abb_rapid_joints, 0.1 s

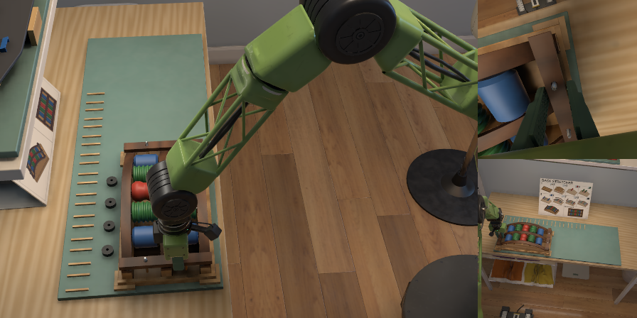R joints -20 50 96 -1 34 9, 861 296 844, 0 -1 -100, -22 98 -1, 28. Torso joints 648. Base. Camera 646 1050 2001, 8 -68 -73, -99 -13 1
MoveAbsJ [-20.4,49.7,95.9,-1.0,34.4,8.6], vmax, fine, tool0;
g_MoveTo 27.8;
Set_torso [648.0];
Set_base [0.0,0.0,0.0];

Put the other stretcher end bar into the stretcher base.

MoveAbsJ [-20.4,49.7,95.9,-1.0,34.3,8.7], vmax, fine, tool0;
g_MoveTo 38.4;
Set_base [0.1,0.1,0.0];
